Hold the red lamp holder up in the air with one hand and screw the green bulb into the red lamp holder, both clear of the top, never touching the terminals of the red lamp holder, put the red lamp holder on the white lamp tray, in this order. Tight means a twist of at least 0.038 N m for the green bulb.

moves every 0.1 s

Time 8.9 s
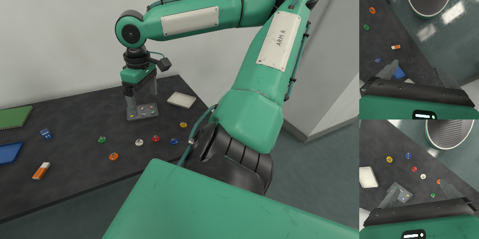C542 R472580365499600501463500407110e565514372 L372554290499600501463500407110e387513199

R501499499500500500460 L501499498500500500460
R501503499500500500460 L507504504501498496460
R502508500500501500460 L516512514503494491460
R502515502500502500462 L526520525504490484466
R502519503500503500500 L533524532506486477500
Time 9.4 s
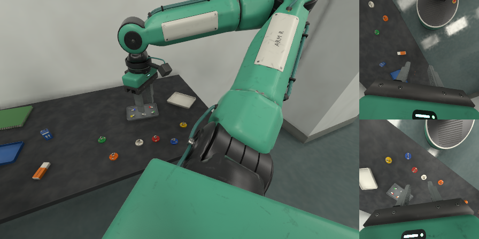C542 R473585366500600500461500408046e565515373 L380561298516599506474510404048e386518203

R503523503500503500500 L535526533507483473500e490536516
R503525504500504500500 L534525531508482471500e489539509
R503526504500504500500 L533523529508482471500e489542505
R503527503500504500500 L531522528508482471500e489545501
R503527504501505500500 L530521527508482471500e490547497
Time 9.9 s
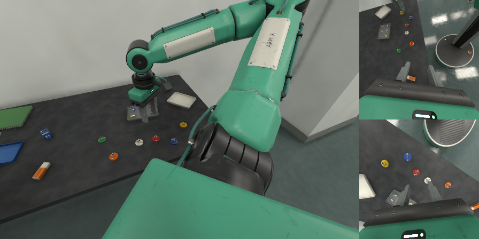C542 R474600369500600500454500411046e563518375 L397574315557576530516526405048e380538207

R503527504501505500500 L530521527508482471500
R503527503500504500500e496506506 L530522528508482471500e494564497
R503526503500504500500e494509508 L530522528509482471500e498572497
R503526503500504500500 L531523528509482471500e505579498
R502526502500504500500 L532523530508482471500e513580501
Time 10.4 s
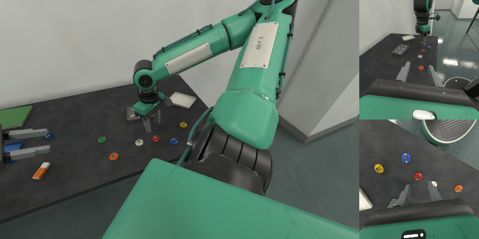C542 R475614371500600500447500415046e561522378 L412586331572534560557519420048e379571205

R501525500 L533524531508483472500e519574506
R501522499 L533524531507484475500e527572509
R501518499 L529521527506487480500e531565512
R501513499 L522517522505490485500
R501507498 L513510513503494491500
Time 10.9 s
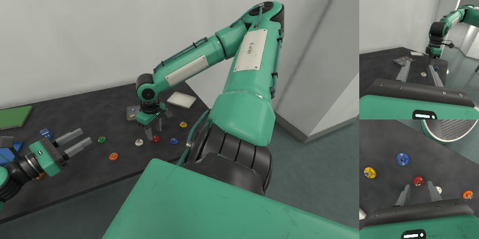C542 R475625371500600500446500416046e558528381 L426597346563501577577501437048e391605210

L506504504
R500499499 L501500499
hold
hold
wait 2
R501498498 L502498498
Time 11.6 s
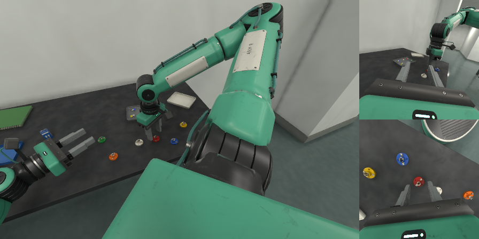C542 R475625371500600500446500416046e558529382 L427598346562500578578500438048e393607210

hold
R501498498
hold
hold
R502506499500501500500
R502513500
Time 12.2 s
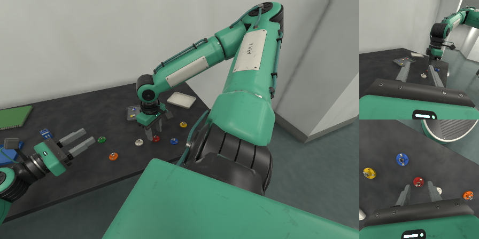C542 R475625371500600500446500416046e558529382 L427598346563500578578500437048e393607210

R501516500
R500513499
R501507499
R501502499501500501500
hold
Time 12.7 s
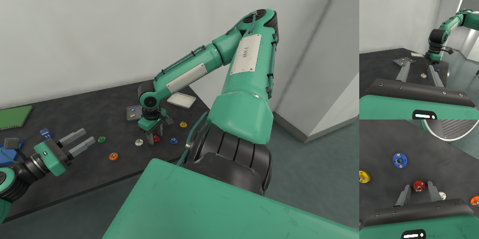C542 R476632371500600500446500416046e557533383 L427598346563500578578500437048e393607210

hold
R501499499500500500481
hold
hold
R500498499
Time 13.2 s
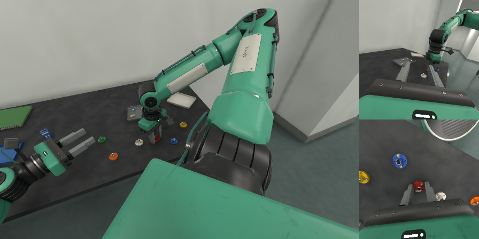C542 R476632371500600500446500416031e557532383 L427598346562500578578500438048e393607210

hold
R500499499500500500495
hold
hold
hold
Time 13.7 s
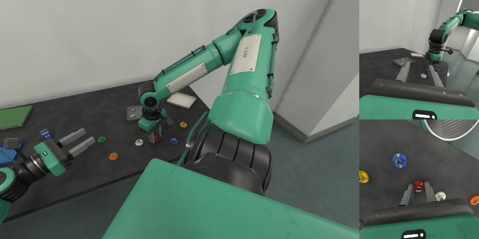C542 R475632371500600500446500416031e557533383 L427598346563500578578500437048e393607210

R501484498
R500468498
R493457496501501500500
R484456493500502500500
R481468492500502499500
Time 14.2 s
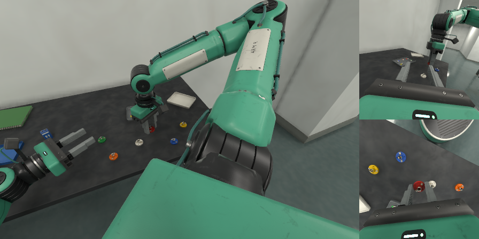C542 R471614370499600501444500417031e558527381 L427598346562500578578500438048e393607211

R481483493500502499500
R481490493e488532515
R482490493500502501500e486529512
R483490493e482510508
R479489492500502500500e472479504
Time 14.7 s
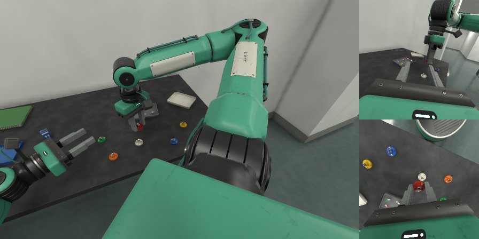C542 R461609366500600500442500419031e551539387 L427598346563500578578500437048e393607210

R474487490500502500500
R471486488500502501500
R466483487500502501500
R459480485500503501500
R460481485500503500500
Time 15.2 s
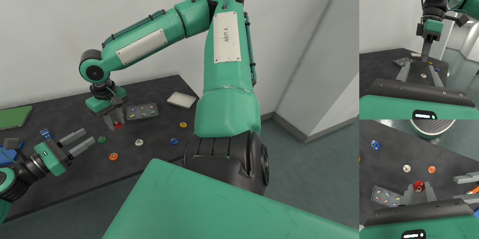C542 R442601360500600501438501421031e529517384 L427598346562500578578500438048e393607210

R468485487
R482490492
hold
R500498499
hold
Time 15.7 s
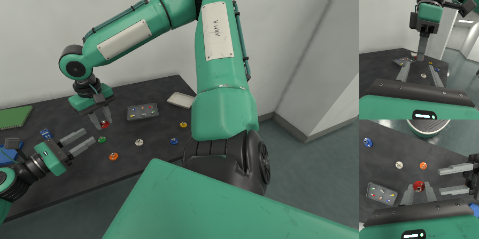C542 R436598357500600500437500422031e520510381 L427598346563500578578500437048e393607210

hold
hold
L507498507
L514498516
L520498522
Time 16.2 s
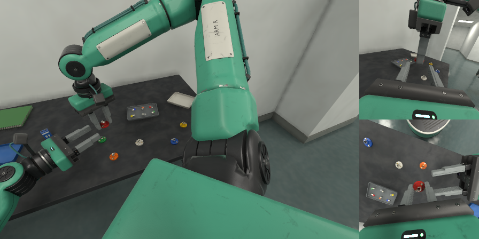C542 R436598357500600501437501422031e520510381 L431598351563500578578500437048e395607214

L520498523
L517498519
L512498513
L506499506
L503499501
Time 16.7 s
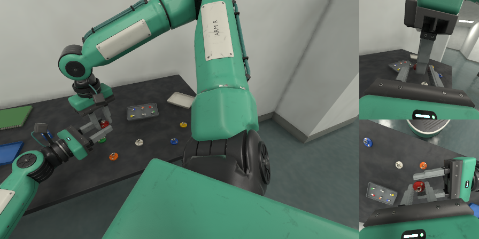C542 R435598357500600501437500422031e519510381 L437598359563500578578500437048e399607223

hold
hold
L500499499500499500476
hold
L501498498
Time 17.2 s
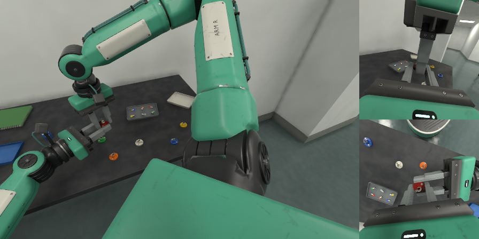C542 R435598357500600501438500422031e520510381 L437598359562500579579500438031e399607223

hold
hold
hold
L500499499501500500490
R501500499500500500510
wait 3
